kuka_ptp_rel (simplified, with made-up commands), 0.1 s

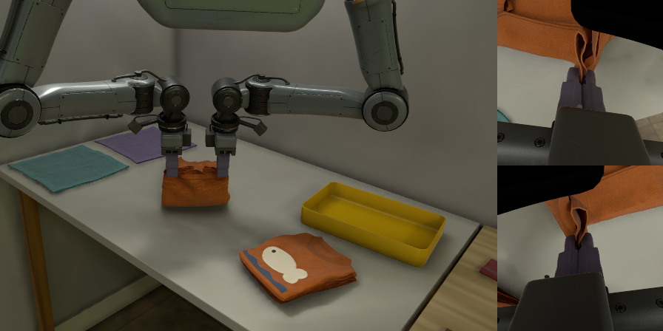R joints -7 26 -59 118 -23 -89 0, 188 -43 116, 13 -1 -99, 99 -8 13, 5. L joints -13 29 -49 121 -24 -85 -17, 201 83 116, 13 -1 -99, -99 9 -13, 5. Torso joints 616. Base. Camera -877 159 612, 89 -23 -40, -22 -97 6

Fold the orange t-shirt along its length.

R: PTP_REL {A1 -2.50, A2 -2.97, A3 4.90, A4 0.78, A5 -0.27, A6 -2.04, A7 -5.01}
R: GRIP(6.8)
L: PTP_REL {A1 -1.39, A2 -3.72, A3 3.87, A4 0.60, A5 -0.55, A6 -2.71, A7 -3.95}
L: GRIP(6.6)
